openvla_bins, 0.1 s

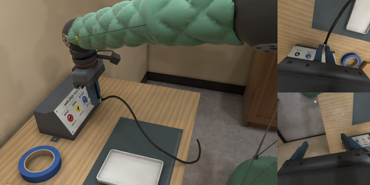R 59 -254 924, 1 82 58, -30 56 -78, 110. L -131 21 809, 12 83 55, -30 56 -77, 12. Camera 601, -1 -82 -58

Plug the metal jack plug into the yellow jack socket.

128 128 128 128 128 128 255 128 128 128 128 128 128 0
